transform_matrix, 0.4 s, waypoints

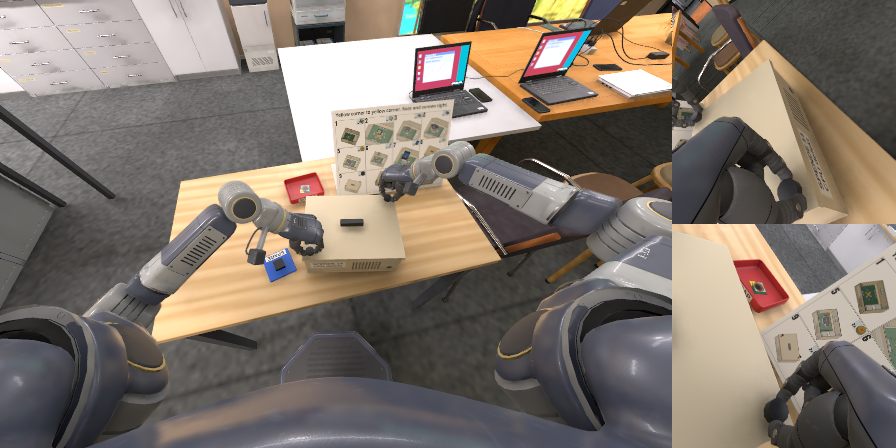R 548 -181 129, -1 0 -100, 73 68 0, 8, tips 12 32 123, 16 64 125, 7 45 63, -10 42 56, -22 42 51. L 367 58 130, 0 0 -100, -8 100 0, 7, tips 19 -31 124, 15 -61 126, 6 -45 63, -10 -43 55, -22 -42 51. Base. Head -2 57. Camera 103 -3 672, 54 -2 -84, -3 -100 0
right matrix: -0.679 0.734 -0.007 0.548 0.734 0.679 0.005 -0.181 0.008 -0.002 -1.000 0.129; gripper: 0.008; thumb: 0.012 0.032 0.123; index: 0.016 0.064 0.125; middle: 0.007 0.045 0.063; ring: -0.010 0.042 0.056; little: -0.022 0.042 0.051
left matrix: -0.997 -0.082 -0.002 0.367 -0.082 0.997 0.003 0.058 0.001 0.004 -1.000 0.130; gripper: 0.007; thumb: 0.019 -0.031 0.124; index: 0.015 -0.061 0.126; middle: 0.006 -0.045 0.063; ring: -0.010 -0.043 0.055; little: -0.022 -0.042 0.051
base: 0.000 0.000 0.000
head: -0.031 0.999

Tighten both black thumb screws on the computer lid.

right matrix: -0.675 0.737 -0.008 0.548 0.737 0.675 0.005 -0.180 0.009 -0.003 -1.000 0.130; gripper: 0.000; thumb: 0.021 0.053 0.116; index: 0.018 0.045 0.119; little: -0.021 0.041 0.051
left matrix: -0.991 0.131 -0.002 0.370 0.131 0.991 -0.003 0.058 0.002 -0.003 -1.000 0.131; gripper: 0.000; thumb: 0.011 -0.051 0.116; index: 0.019 -0.038 0.116; ring: -0.011 -0.044 0.055
head: -0.032 0.999
